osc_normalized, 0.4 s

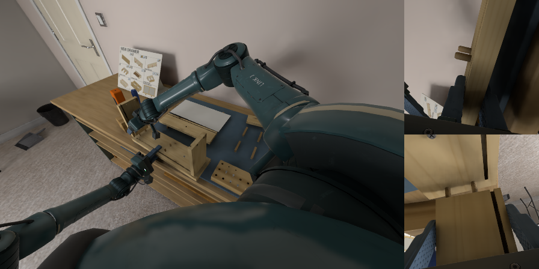R 648 -128 112, 66 20 -72, -30 95 -1, 85. L 516 -151 44, 30 -95 1, 0 -1 -100, 18. Base. Head -40 46. Camera 91 -51 548, 53 -45 -72, -64 -77 0

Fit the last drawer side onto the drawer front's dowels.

[0.005, -0.008, -0.048, -0.034, -0.008, 0.021, -0.37, 0.000, 0.000, 0.000, 0.000, 0.000, 0.000, 1.00, 0.000, 0.000, 0.000, 0.000, 0.000]
